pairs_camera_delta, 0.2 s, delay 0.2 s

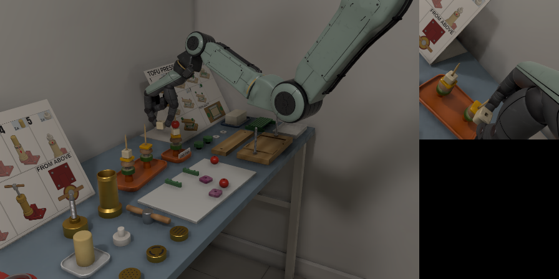R -148 -56 1252, 1 93 36, -97 -7 21, 9, tips 20 37 148, 21 75 150, 9 54 76, -14 52 68. Camera 577, 0 -93 -36

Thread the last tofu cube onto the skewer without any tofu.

position x=-45 y=-28 z=+30 rotation rx=+0.5 ry=+1.7 rz=+1.2 grip=-9 thumb thumb_x=+1 thumb_y=+7 thumb_z=-2 index index_x=+1 index_y=-7 index_z=-2 middle middle_x=+0 middle_y=+0 middle_z=+0 ring ring_x=+0 ring_y=+0 ring_z=+0
